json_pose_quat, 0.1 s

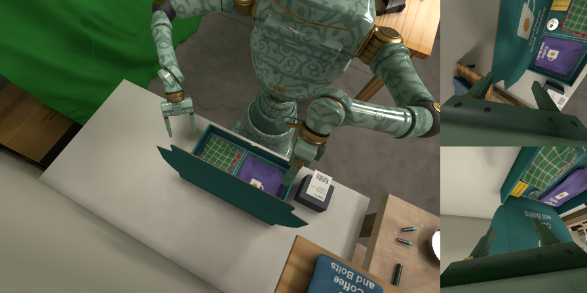R 541 -247 1005, 53 44 -72, -65 76 -1, 78. L 573 150 1202, 50 0 -87, -87 -1 -50, 81. Base. Camera 856 67 1864, -35 -17 -92, -47 88 2
{"right": {"position": [0.541, -0.247, 1.005], "rotation": [0.354, -0.322, 0.869, 0.124], "gripper": 0.078}, "left": {"position": [0.573, 0.150, 1.202], "rotation": [0.183, -0.687, 0.679, -0.182], "gripper": 0.081}, "base": [0.000, 0.000, 0.000]}

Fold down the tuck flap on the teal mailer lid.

{"right": {"position": [0.543, -0.265, 1.008], "rotation": [0.372, -0.363, 0.838, 0.164]}, "left": {"position": [0.576, 0.149, 1.203]}}
